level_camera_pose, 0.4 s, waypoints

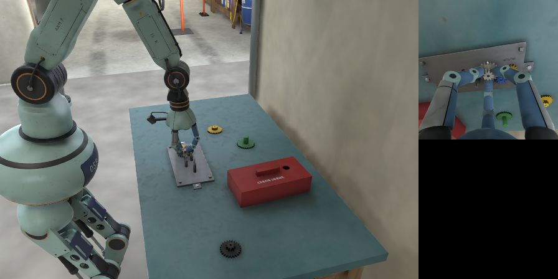R -96 608 940, 1 100 -1, 42 0 91, 19, tips 0 -18 146, 15 8 146, -15 9 146. Base. Camera 648, -1 52 85, 100 2 0
R476652485501600499542500591019t500500500i500500500m500500500 B500500500

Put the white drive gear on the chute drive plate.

R476653485501600499542500591023t500498500i502501500m498501500
